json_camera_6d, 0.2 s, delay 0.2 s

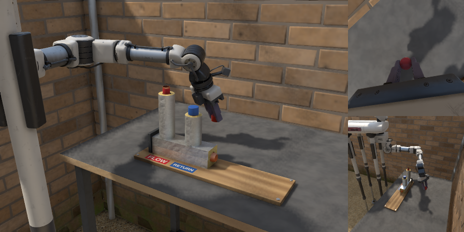R 139 0 1162, 36 78 51, 50 29 -81, 28. Base. Camera 483, -2 -94 -35
{"arm": {"position": [0.139, 0.000, 1.162], "rotation": [0.785, -0.548, 0.288, 0.503, 0.294, -0.812], "gripper": 0.028}, "base": [0.000, 0.000, 0.000]}

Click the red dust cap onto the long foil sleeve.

{"arm": {"position": [0.092, -0.050, 1.089], "rotation": [0.805, -0.531, 0.266, 0.471, 0.300, -0.829], "gripper": 0.000}, "base": [0.000, 0.000, 0.000]}
